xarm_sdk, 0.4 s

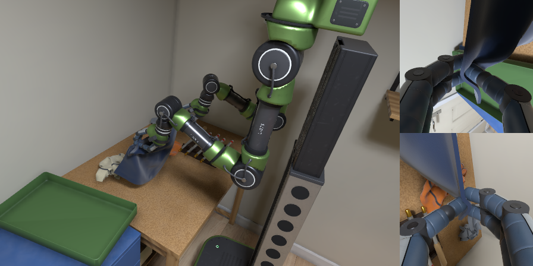R 472 -102 313, 75 -4 -66, 65 -15 74, 0, tips 0 -7 144, 12 5 146, -12 6 146. L 518 195 315, 76 -9 -65, -64 10 -76, 0, tips 0 7 145, 12 -5 147, -12 -7 147. Base. Camera 36 956 939, 25 -81 -52, -92 -37 13
right.set_servo_cartesian([471.5, -101.8, 313.2, 131.9, -5.3, 82.5])
right.set_gripper_position(0)
right.move_thumb(0.0, -7.4, 144.0)
right.move_index(11.5, 5.2, 146.2)
right.move_middle(-11.5, 5.5, 146.3)
left.set_servo_cartesian([518.4, 195.3, 314.7, -130.4, 0.7, -97.7])
left.set_gripper_position(0)
left.move_thumb(0.0, 6.9, 145.2)
left.move_index(11.5, -5.4, 147.4)
left.move_middle(-11.5, -6.7, 147.2)
base.move(0.0, 0.0, 0.0)

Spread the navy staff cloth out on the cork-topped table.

right.set_servo_cartesian([487.9, -108.8, 366.7, 123.2, -5.1, 83.4])
right.move_thumb(0.0, 11.2, 134.1)
right.move_index(11.5, -9.9, 138.7)
right.move_middle(-11.5, -10.2, 138.7)
left.set_servo_cartesian([529.9, 194.2, 369.2, -122.7, 0.7, -97.7])
left.move_thumb(0.0, -15.3, 133.1)
left.move_index(11.5, 13.3, 137.6)
left.move_middle(-11.5, 10.6, 139.0)
base.move(0.2, 0.0, 0.0)
